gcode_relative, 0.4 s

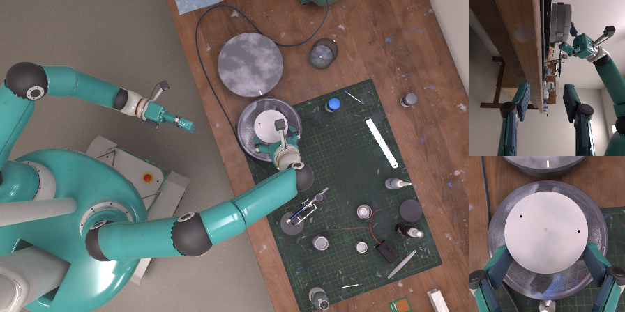R 530 -486 56, 41 39 -82, 69 -72 0, 92. L 449 -241 14, 7 -100 0, 0 0 100, 46. Camera 352 -440 1149, 7 3 -100, 43 -90 0

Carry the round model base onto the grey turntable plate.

T1 G91 G1 X-26.0 Y34.4 Z-0.1 A0.0 B0.0 C0.0 S84.0
